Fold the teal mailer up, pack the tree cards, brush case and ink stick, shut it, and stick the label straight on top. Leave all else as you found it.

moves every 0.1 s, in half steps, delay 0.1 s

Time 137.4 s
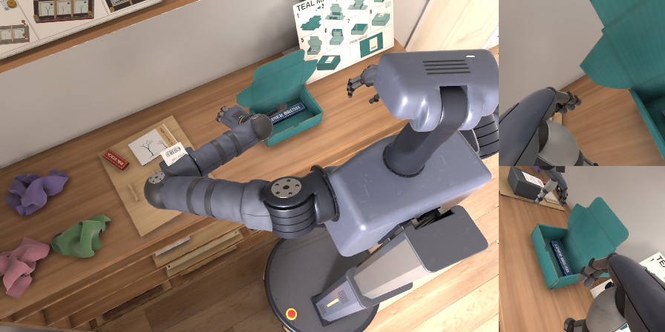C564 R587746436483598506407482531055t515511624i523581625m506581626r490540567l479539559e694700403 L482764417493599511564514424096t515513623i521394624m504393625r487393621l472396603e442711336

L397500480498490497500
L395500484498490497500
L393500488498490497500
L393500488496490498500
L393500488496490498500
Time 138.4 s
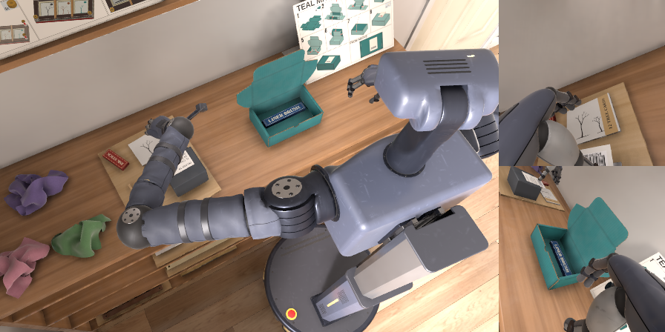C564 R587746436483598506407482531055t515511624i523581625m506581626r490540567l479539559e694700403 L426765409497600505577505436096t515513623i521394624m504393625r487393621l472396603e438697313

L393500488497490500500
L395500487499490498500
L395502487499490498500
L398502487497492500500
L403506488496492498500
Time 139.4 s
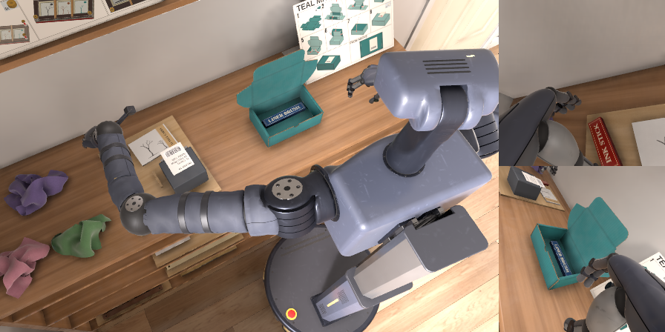C564 R587746436483598506407482531055t515511624i523581625m506581626r490540567l479539559e694700403 L380772404500600500585499448096t515513623i521394624m504393625r487393621l472396603e438702324

L499514498
hold
hold
hold
hold
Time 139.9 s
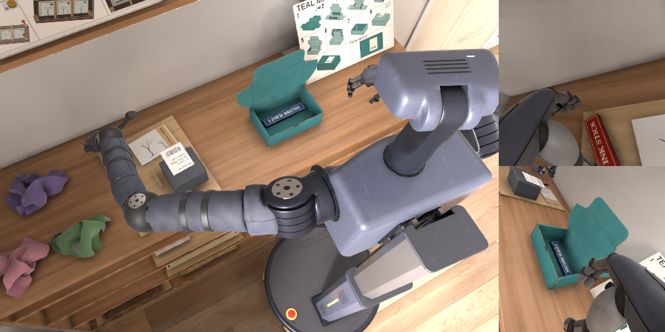C564 R587746436483598506407482531055t515511624i523581625m506581626r490540567l479539559e694700403 L379776404500600500585500448096t515513623i521394624m504393625r487393621l472396603e438703324

L504522499500504500500
L507540500500508500500
L506544501500508500500
L503538500500506500500
L503534500
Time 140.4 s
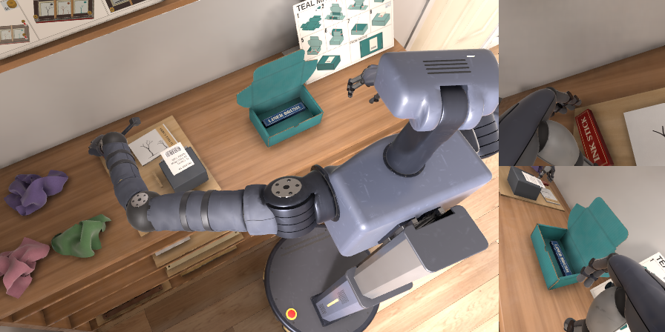C564 R587746436483598506407482531055t515511624i523581625m506581626r490540567l479539559e694700403 L381784404500600500582500443096t515513623i521394624m504393625r487393621l472396603e439706326

L503528500
L500516500
L500506500
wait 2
Lt500495501i500507501m500508500r500508500l500504502
Li500510501m500510500r500510500
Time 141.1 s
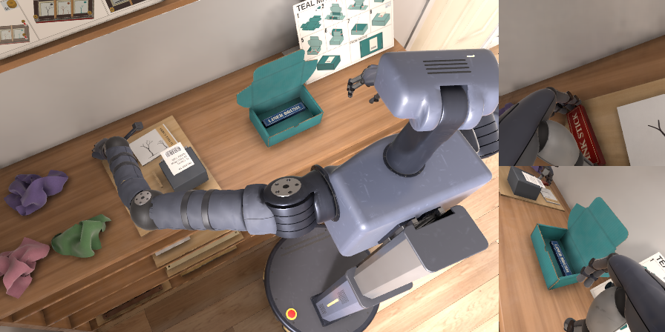C564 R587746436483598506407482531055t515511624i523581625m506581626r490540567l479539559e694700403 L381788404500600500582500443096t515513623i521394624m504393625r488393621l472397603e440708327

Lt500495501i500508501m500506500r500506500l500505502
Lt500496501i500502501m500500501r500506500l500503501
Lt500489502i500503501m500500501
Lt500484503i500507502m500502501
Lt500482503i500509502m500504500
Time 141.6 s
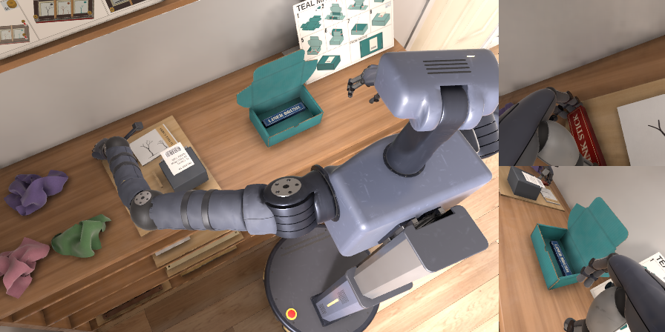C564 R587746436483598506407482531055t515511624i523581625m506581626r490540567l479539559e694700403 L381788404500600500582500443093t515507624i521400625m504400626r487404621l473408608e440708327

Li499510502r500503501
L500492500i499511501m500505500l499497499
L500476500
L500456500r501501500
L500440500
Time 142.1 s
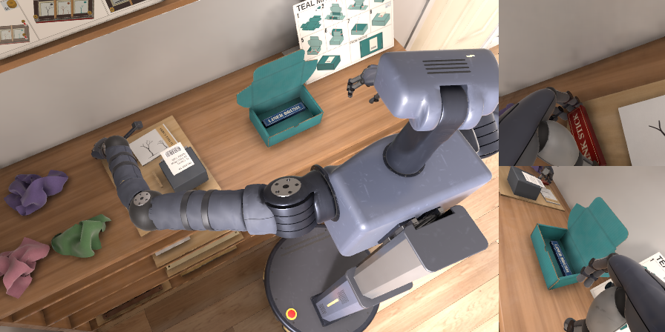C564 R587746436483598506407482531055t515511624i523581625m506581626r490540567l479539559e694700403 L381785404500600500582500443091t515506624i521401625m504400625r487406622l473405607e439706325

L503434500500502500500
L507434500
L517440502500506500500
L532450503500514500500
L552466503500522500500
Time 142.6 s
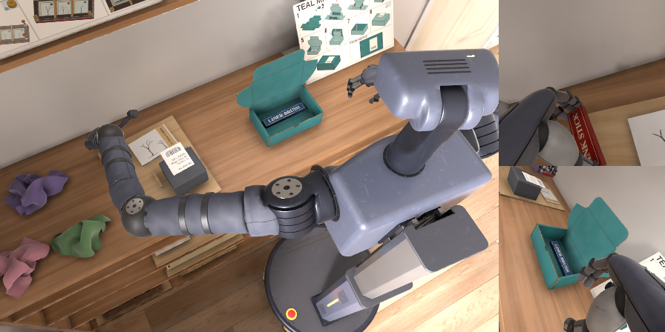C564 R587746436483598506407482531055t515511624i523581625m506581626r490540567l479539559e694700403 L383769404499600500580500440091t515506624i521401625m504400625r487406622l473405607e438699318

L571480504500528500500e500478463
L585490506500532497500e500482467
L592496509500536497500e501488472
L593500507499538498500e500486477
L594500509500538500500e501490482
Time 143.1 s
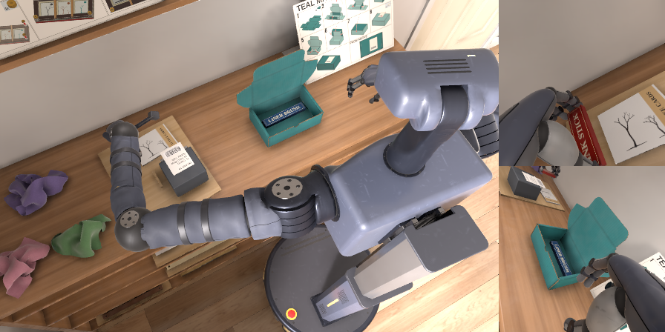C564 R587746436483598506407482531055t515511624i523581625m506581626r490540567l479539559e694700403 L404765406500600500560500420091t515506624i521401625m504400625r487406622l473405607e438695310

L594498509500538500500
L595498506499538498500
L595498506500538497500
L596498508500538497500
L594500509500538500500
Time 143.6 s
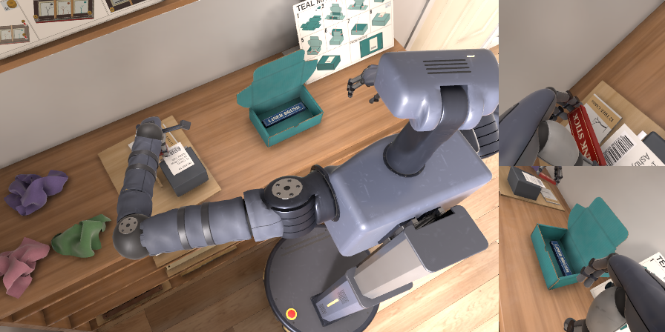C564 R587746436483598506407482531055t515511624i523581625m506581626r490540567l479539559e694700403 L430764407500600500528500404091t515506624i521401625m504400625r487406622l473405607e438694307

L594500509500538500500
L596500508499538498500
L595498506499536498500
L593498507500536500500
L594498509502538499500
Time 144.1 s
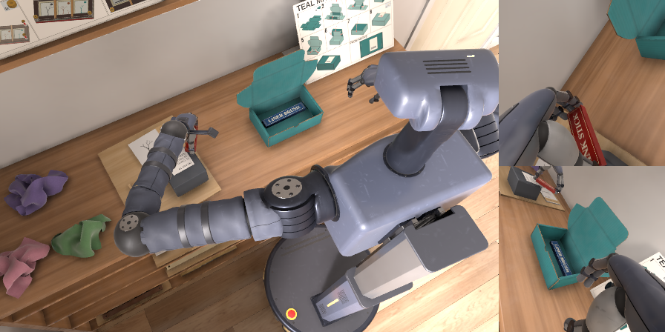C564 R587746436483598506407482531055t515511624i523581625m506581626r490540567l479539559e694700403 L455764410499600500493500400091t515506624i521401625m504400625r487406622l473405607e438696310

L594500512500538497500
L594500515499536498500e499514546
L592502519500534500500e500512553
L591502521500534500500
L590504523500532500500
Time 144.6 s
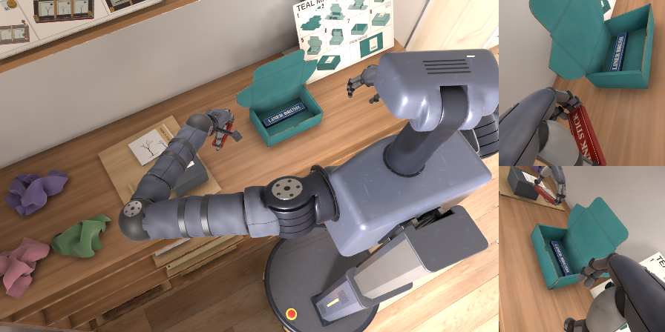C564 R587746436483598506407482531055t515511624i523581625m506581626r490540567l479539559e694700403 L481764413500600500460500408091t515506624i521401625m504400625r487406622l473405607e438701323

L589504525500532500500
L590506530500532500500
L590506533500530500500
L589508535500528500500
L587508539499528498500
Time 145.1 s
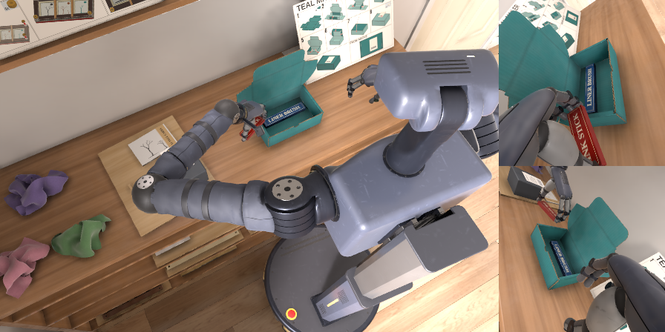C564 R587746436483598506407482531055t515511624i523581625m506581626r490540567l479539559e694700403 L505766421499600500435499424091t515506624i521401625m504400625r487406622l473405607e443708343

L587508539502528499500t500485502i499511502r502500500e537514585
L587508539502528499500e543514583
L587508539500528500500e548516581
L587510539500528500500e556518578
L568506531502522499500e546512558
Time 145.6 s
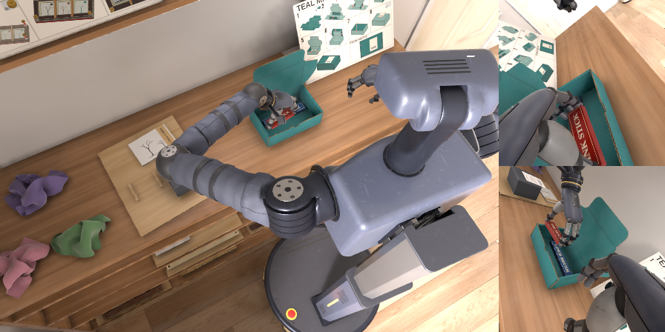C564 R587746436483598506407482531055t515511624i523581625m506581626r490540567l479539559e694700403 L529769432500600499417499444091t515506624i521401625m504400625r488406622l473405607e455712365

L532502513
L504500502
hold
hold
hold
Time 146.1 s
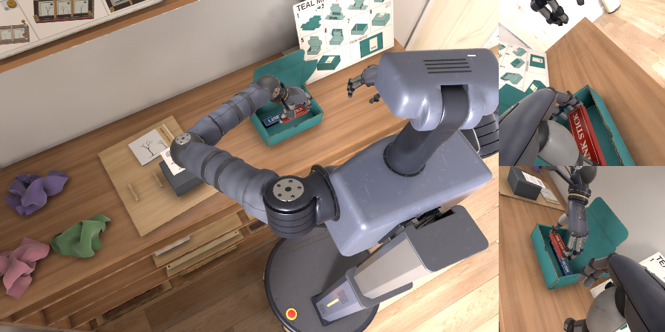C564 R587746436483598506407482531055t515511624i523581625m506581626r490540567l479539559e694700403 L535769435500600500414500450091t515506624i521401625m504400625r488406622l473405607e458713369

L500526500
L496552498
L495562496500502500500
L496556498
L498548497
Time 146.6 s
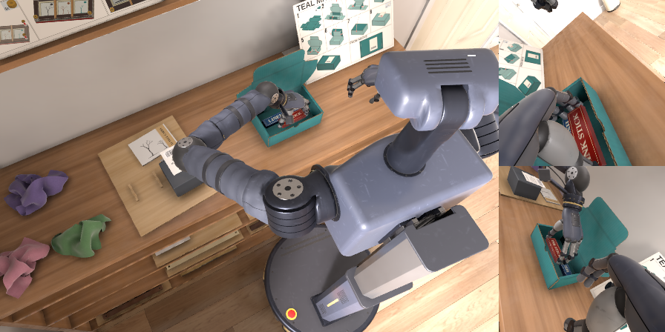C564 R587746436483598506407482531055t515511624i523581625m506581626r490540567l479539559e694700403 L534779435500600500413500450091t515506624i521401625m504400625r488406622l473405607e460719367

L499542498
L498536501
L500528500
L499516498
hold
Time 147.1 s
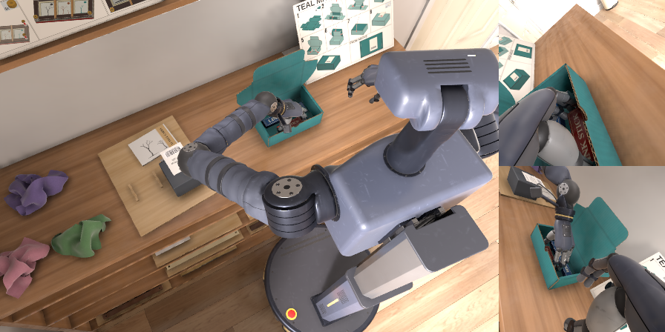C564 R587746436483598506407482531055t515511624i523581625m506581626r490540567l479539559e694700403 L534789435500600500413500450091t515506624i521401625m504400625r488406622l473405607e462723366

hold
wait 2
Lt501489502i499509502m499504501r501500500
Lt500496501i500503501m500501500r501500500
Lt500501500i500499500m500499500r500499500l500499500
Lt500502500i500498500m500498500r500497500l500498499
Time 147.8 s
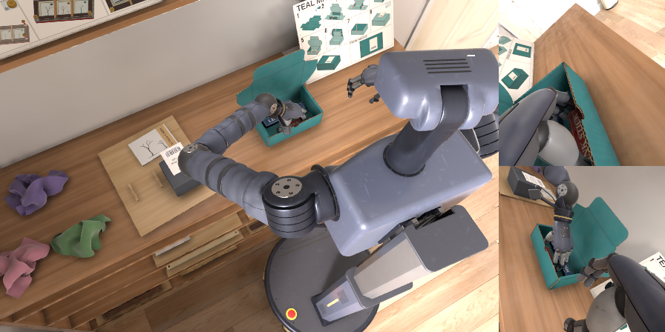C564 R587746436483598506407482531055t515511624i523581625m506581626r490540567l479539559e694700403 L534790434500600500413500450093t515507624i521400625m504399625r488406622l473405607e461723366

Lt500502500i500497500m500496500r500496500l500497498
Lt500503499i500497500m500496500r500495500l500496498
Lm500498500r500497500
Lt500501500i500498500r500495500l499494497
Lr500495500l499494497
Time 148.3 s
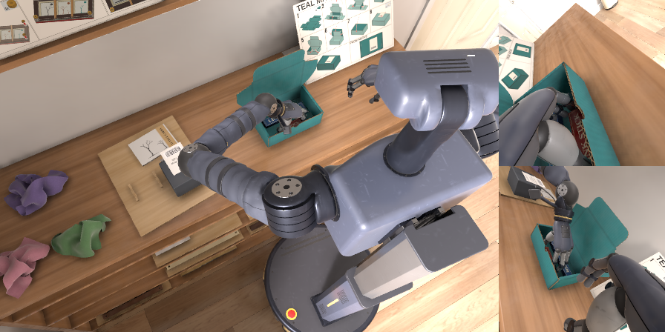C564 R587746436483598506407482531055t515511624i523581625m506581626r490540567l479539559e694700403 L534790435500600500413500450096t515511623i521396625m504395625r488400622l473404606e461723366

L500498500i500499500l499494497
L500496500r500498500l499495497
L500488500
L500476500
L500462500e489476506
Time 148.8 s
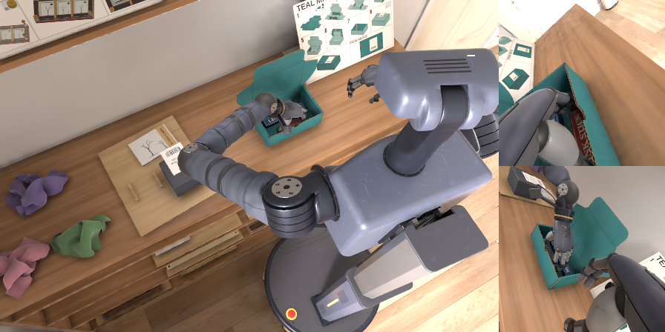C564 R587746436483598506407482531055t515511624i523581625m506581626r490540567l479539559e694700403 L534788435500600500413500450096t515511623i522395624m504395625r488395622l473400604e461722366

L500454500
L500446500i500501500
L500440500
L500436500
L500440500
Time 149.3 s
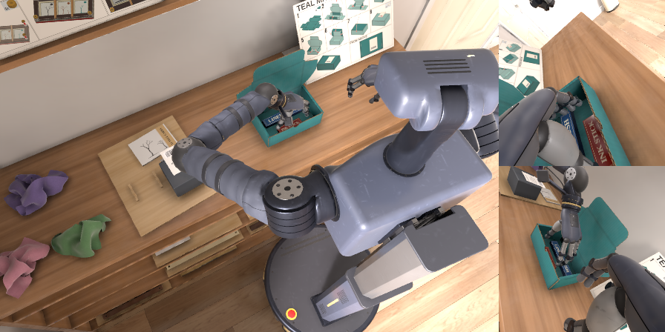C564 R587746436483598506407482531055t515511624i523581625m506581626r490540567l479539559e694700403 L534774435500600501413500450096t515511623i521396624m504395625r488395622l473400605e458715368

L500464500
L500488500
hold
hold
L460498480498486501500t500502500i500498500m500498500r500498499l499495497
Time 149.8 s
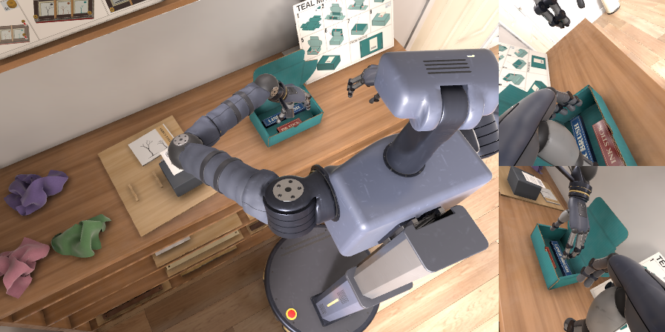C564 R587746436483598506407482531055t515511624i523581625m506581626r490540567l479539559e694700403 L534767435500600500413500450096t515511623i522396624m504395625r488395622l473400605e457713368

L418494461498472501500t500511495i500490495m500490495r500491495l499489493
L400492453500464500500i500490495l500489493e440478410
L401492455499464498500r500492496
L403494458497466500500t500502498m500497498r500496498
L406494461498466501500l499497498
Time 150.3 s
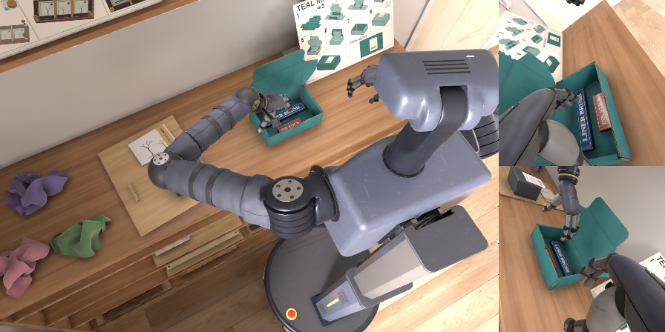C564 R587746436483598506407482531055t515511624i523581625m506581626r490540567l479539559e694700403 L512766425500600499430500429096t515521619i522386620m504385621r488386617l473389598e443708346

L405494464498464501500
L405494467498464501500
L406496471498466501500
L408496477498466501500
L411498485497464500500
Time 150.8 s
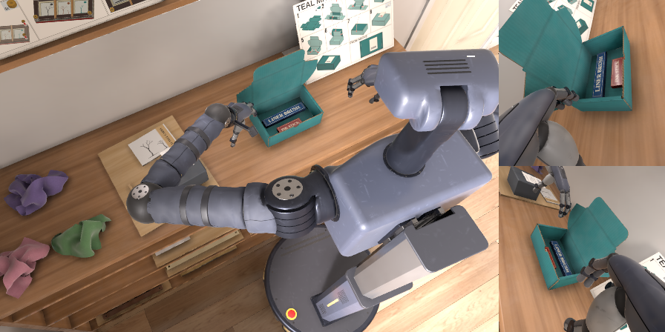C564 R587746436483598506407482531055t515511624i523581625m506581626r490540567l479539559e694700403 L487764416500600499456499410096t515521618i522385619m504385620r488384616l472387596e438702324

L412500489497464500500
L412500493498464501500e496478465
L410500497498464501500
L412500503498462501500
L414502505498462501500
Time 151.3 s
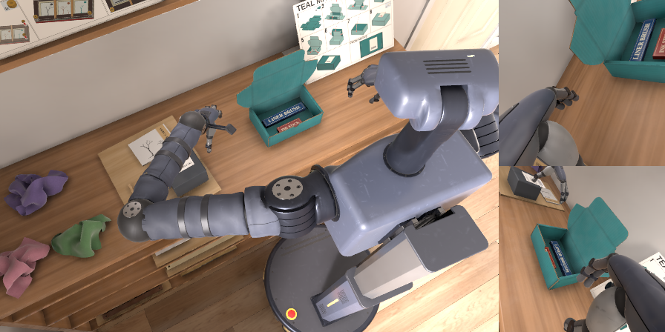C564 R587746436483598506407482531055t515511624i523581625m506581626r490540567l479539559e694700403 L463764414501600497489497401096t515521618i522385619m504385620r488384616l472387596e437698316

L415502507498464501500
L415500507498464501500
L415502507498462501500
L415502507500462503500
L416502508498464501500
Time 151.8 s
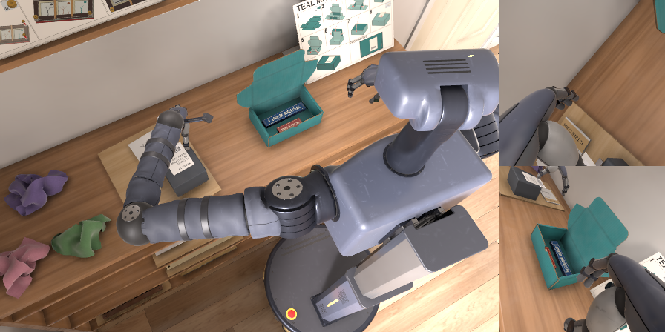C564 R587746436483598506407482531055t515511624i523581625m506581626r490540567l479539559e694700403 L439765415502600496524495403096t515521618i522385619m504385620r488384616l472387596e437698316

L416500508498464501500
L418502507500464500500
L425508506501466502500
L438520504500474503500
L455532504498482501500e501506524
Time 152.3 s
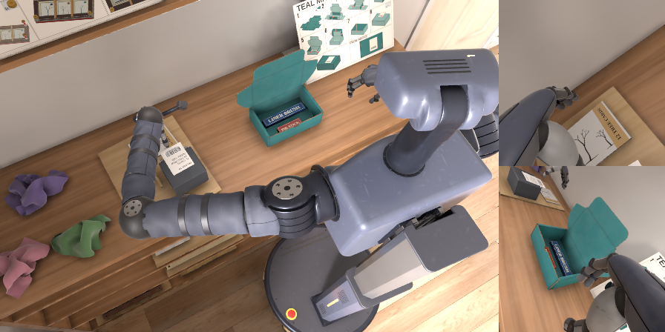C564 R587746436483598506407482531055t515511624i523581625m506581626r490540567l479539559e694700403 L418766417503600496554495416096t515521618i522385619m504385620r488384616l472387596e438700321

L474548502498488501500
L488552501
L497538500
hold
hold
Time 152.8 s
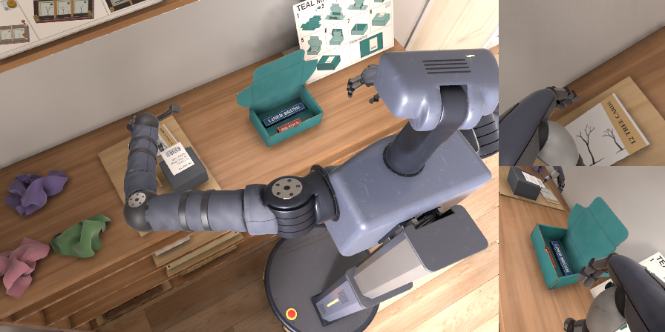C564 R587746436483598506407482531055t515511624i523581625m506581626r490540567l479539559e694700403 L413777418503600495560494420096t515521618i522385619m504385620r488384616l472387596e438703324

hold
hold
L498520501509500498500t500497502i499503502m500503502r500503502l500503502
L495542504516500498500t500495502i499505502m500501501
L496548501513500498500t500498501i500503501m500503501
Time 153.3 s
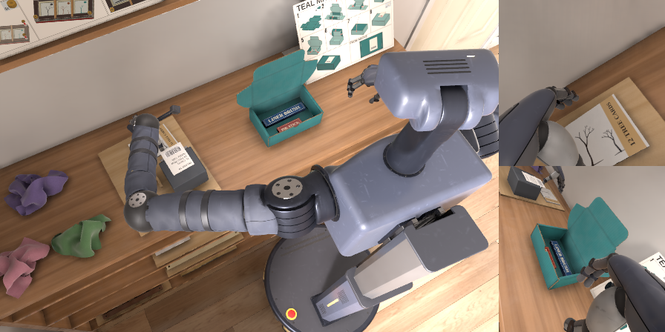C564 R587746436483598506407482531055t515511624i523581625m506581626r490540567l479539559e694700403 L413779418504600499560497420096t515520619i521386620m504386621r488386617l472389598e439705324

L498540501509500498500m500501501
L498532501t500501500m500501501
L501526502503500500500
L501516502
L500506500
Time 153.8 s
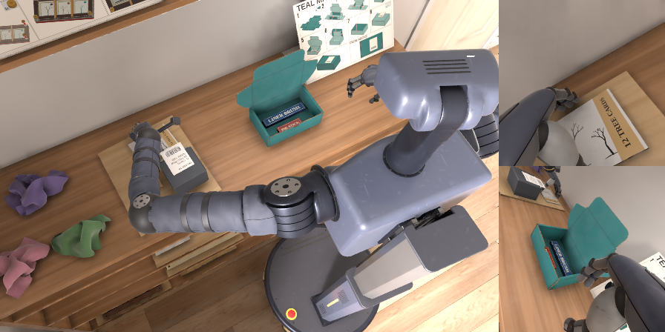C564 R587746436483598506407482531055t515511624i523581625m506581626r490540567l479539559e694700403 L412789419505600505560502420096t515518620i521389621m504387622r488387618l472390598e440708325

hold
hold
Lt500496503i500503502m500505503r500504502l500504503
Lt500490505i500509505m500506503r500510503l500505504
Lt500494503m500506503r500505503
Lt500494502i500505502m500507501r500503502l501504503
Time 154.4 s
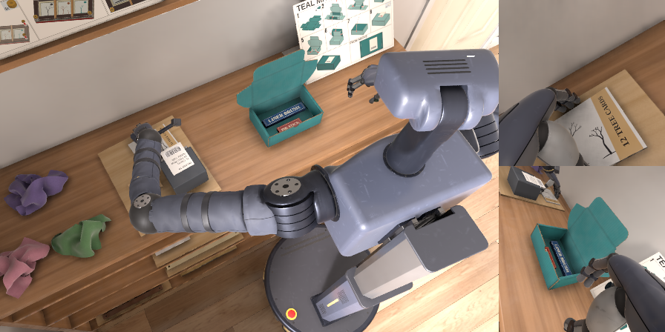C564 R587746436483598506407482531055t515511624i523581625m506581626r490540567l479539559e694700403 L412789419504600506560502420096t515513623i521393624m504391624r488394621l471394601e440708325

Lt500499501i500499500m500506501r500503501l501504502
Lt500494502i500501500m500501500r500505500
Lt500490503i500503501l500502501
Lt500491503m500501500r500501500
Lt500491502m500503501r500503501
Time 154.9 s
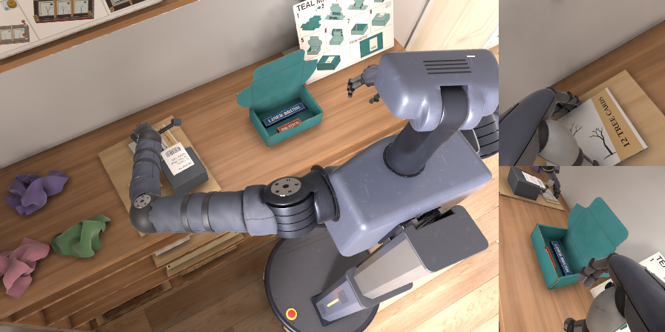C564 R587746436483598506407482531055t515511624i523581625m506581626r490540567l479539559e694700403 L412789419504600506560502420096t515511624i521394624m504393625r488395621l472399604e440708325

Lt500492502i500504501
hold
L501502502499498498500r500503501
L508504517499486498500
L515504534500474500500
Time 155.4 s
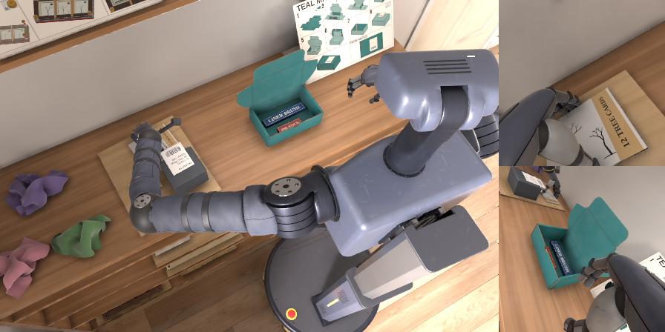C564 R587746436483598506407482531055t515511624i523581625m506581626r490540567l479539559e694700403 L413788420504600506563502422096t515510623i521395624m504394625r488396621l472399604e440709326

L520504543500468500500
L521504544500466500500
L521502544500466500500
L520502543499466498500
L520502543499466498500
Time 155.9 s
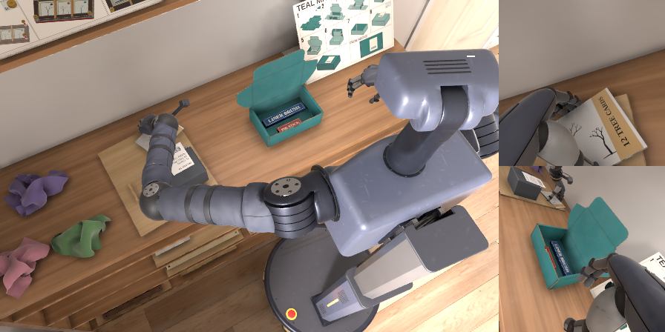C564 R587746436483598506407482531055t515511624i523581625m506581626r490540567l479539559e694700403 L417789431502600507584502445096t516510624i521395624m504394625r488396621l472399604e444715337

L521502544500466500500e523512560
L521502544500468500500
L520502543499468498500
L520502543499466498500
L520502540500468500500
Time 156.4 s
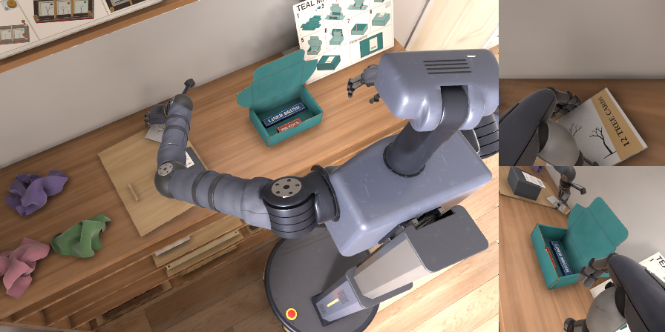C564 R587746436483598506407482531055t515511624i523581625m506581626r490540567l479539559e694700403 L422789442500600507596502474096t515510624i521395624m504394625r487395621l472399604e451718354

L513502528500480500500t499493502
hold
hold
hold
Lt499494501i500503501m500501500r500502500
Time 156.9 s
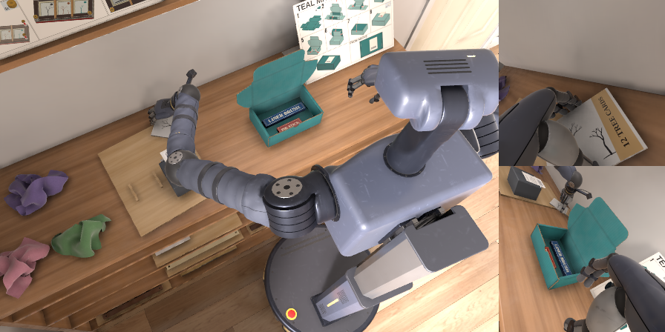C564 R587746436483598506407482531055t515511624i523581625m506581626r490540567l479539559e694700403 L424789445499600507598502483096t515511623i521395624m504394625r487396622l472399604e454719359

Lt500498500i500501500r500501500
Lt500501500i500499500m500499500r500499500l500499499
Lt500502500i500498499m500498499r500498500l500498498
Lt500503499i500497498m500496498r500496500l500496498
Lt500504498i500495497m500495497r500496499l500495497
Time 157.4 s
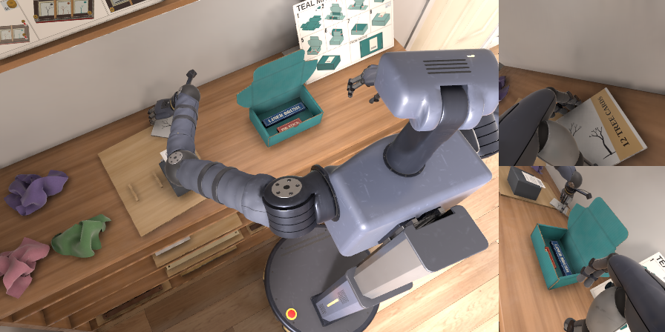C564 R587746436483598506407482531055t515511624i523581625m506581626r490540567l479539559e694700403 L424789445499600507598502482096t515514622i521393623m504392624r487393621l472397602e454719359

Lt500509495i500491495m500493496r500491495l500491495
L500498500i500494497l500495497
Ll499493495
hold
hold
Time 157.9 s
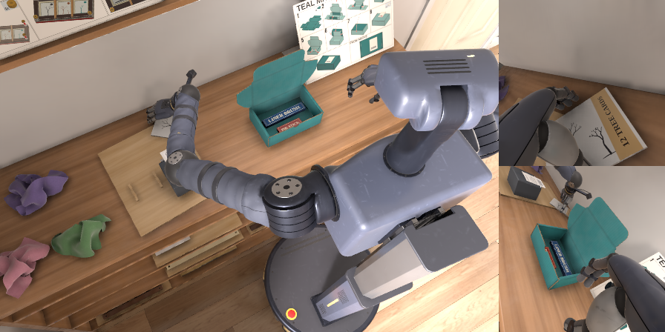C564 R587746436483598506407482531055t515511624i523581625m506581626r490540567l479539559e694700403 L424789445499600507598502482096t515522619i521386619m504385620r487384616l472388597e454719359

Lt500500499
hold
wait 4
L505502504498500494500
L509506506496500491500
L512508509494500489500
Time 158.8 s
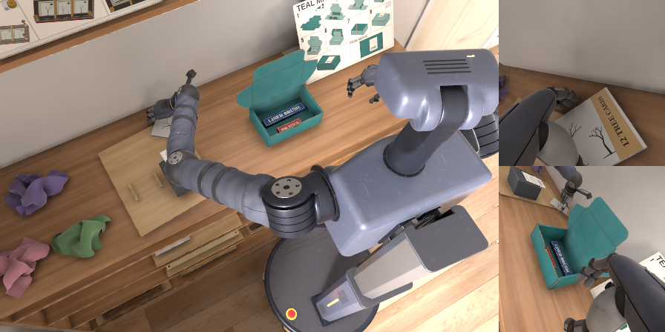C564 R587746436483598506407482531055t515511624i523581625m506581626r490540567l479539559e694700403 L424789446502600506598499482096t515521618i521386619m504385620r487384616l471388596e455719360

L512508509494500489500
hold
hold
hold
L500500500
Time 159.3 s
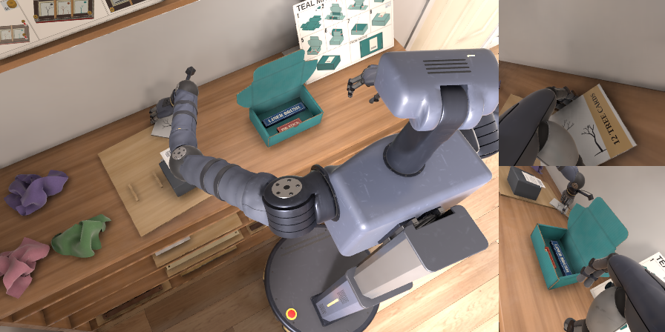C564 R587746436483598506407482531055t515511624i523581625m506581626r490540567l479539559e694700403 L426791447508600503598493482096t515521618i521385619m504385620r487384616l471388596e457719363

hold
Lt499499501
Lt500489505
Lt501490505
Lt501491504
Lt502484505
Lt502482505
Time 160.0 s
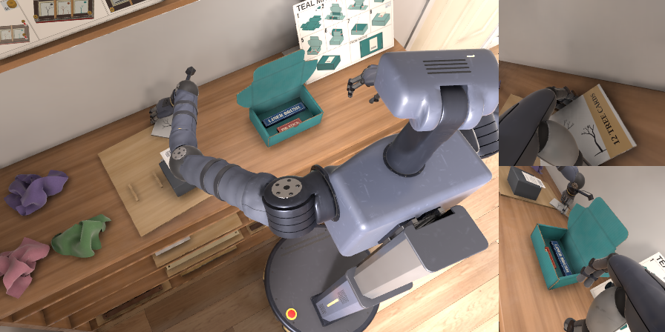C564 R587746436483598506407482531055t515511624i523581625m506581626r490540567l479539559e694700403 L426791447508600503598493482096t516511623i521385619m504385620r487384616l471388596e457719363

Lt502484504
Lt502486502
Lt501485502
Lt500487501i500503501m500502500
Lt499489501i500505502m500503501r500502501
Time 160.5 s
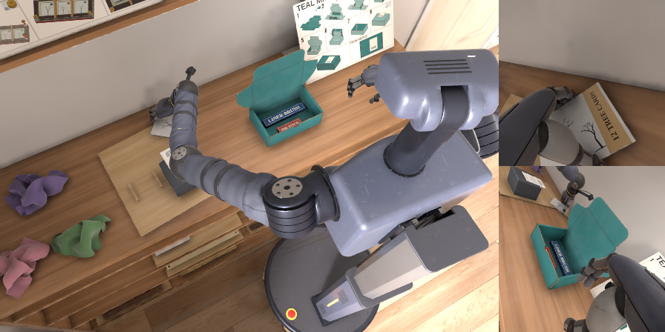C564 R587746436483598506407482531055t515511624i523581625m506581626r490540567l479539559e694700403 L427790447508600503598493482096t518499626i521382618m504383620r487383616l471388596e457719363

Lt499490501m500504501
hold
L500494500
L500484500
L500472500
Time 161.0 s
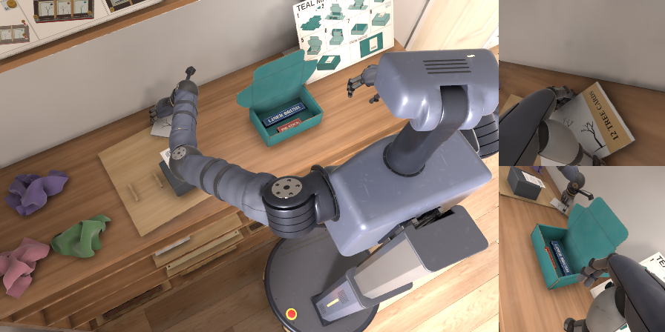C564 R587746436483598506407482531055t515511624i523581625m506581626r490540567l479539559e694700403 L426789447508600503598493483096t518499626i521382617m504383620r487383616l471388596e456719363

L502462499
L502452499
L500442497
L508440491500502500500e478472484
L523446480500506500500
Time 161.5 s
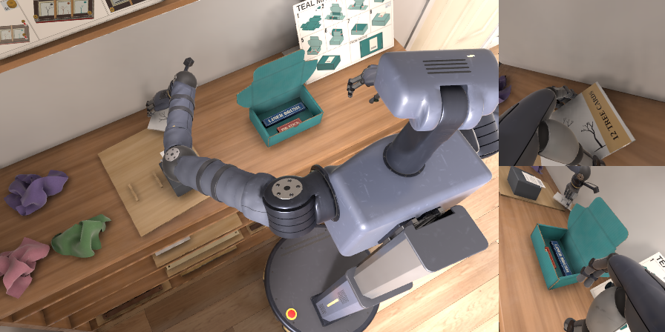C564 R587746436483598506407482531055t515511624i523581625m506581626r490540567l479539559e694700403 L427776446507600503598493482096t518499626i521382617m504383620r487383616l471388596e452714359

L542460463500512500500
L559472448501518502500
L570480437501520502500
L578486431501522502500
L580488430501522502500e477488440
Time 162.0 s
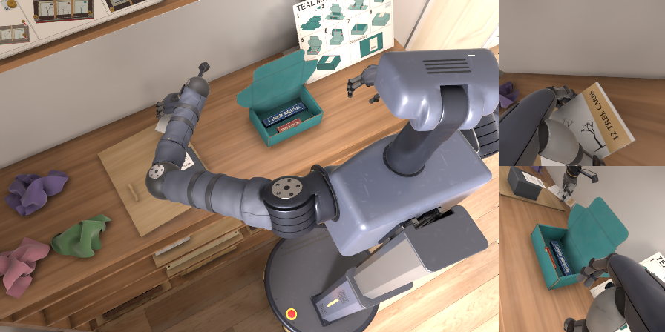C564 R587746436483598506407482531055t515511624i523581625m506581626r490540567l479539559e694700403 L443768432506600504594496467096t518499626i521382617m504383620r487383616l471388596e444712343

L581488432501524502500
L580490437501524502500
L580492447501522502500
L580492457501522502500
L582494469501522502500
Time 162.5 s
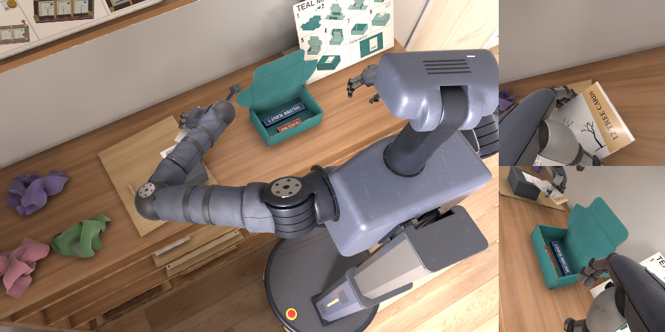C564 R587746436483598506407482531055t515511624i523581625m506581626r490540567l479539559e694700403 L464765417504600505585499448096t518499626i521382617m504383620r487383616l471388596e441710333

L580494480501520502500
L580496493501520502500e509510528
L581498504500520503500
L580498517501520502500
L580498527501518502500
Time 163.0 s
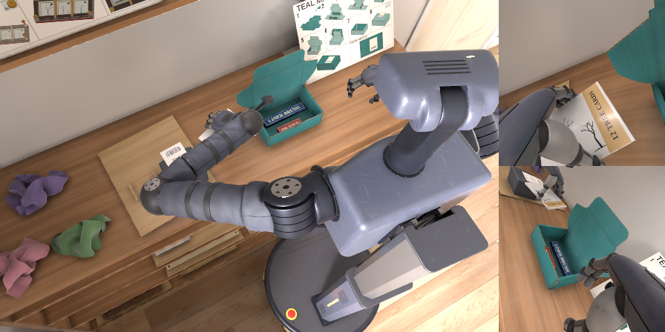C564 R587746436483598506407482531055t515511624i523581625m506581626r490540567l479539559e694700403 L486764416503600506574502433096t518499626i521382617m504383620r487383616l471388596e444714340

L580500537501518502500
L581502544502518503500e538520574
L580502547502518503500e544516575
L580500550501516502500e547514572
L580502550501516502500e550514567
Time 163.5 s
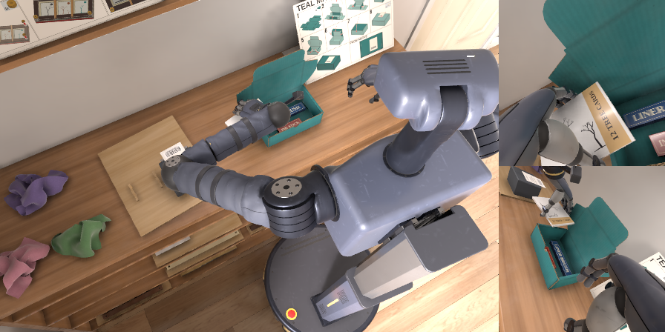C564 R587746436483598506407482531055t515511624i523581625m506581626r490540567l479539559e694700403 L508765428501600507562505422096t518499626i521382617m504383620r487383616l471388596e455720360

L580502550504518502500e552512563
L582502549504518502500e554508562
L580500547502518503500
L579500548502518503500
L562502539503512500500
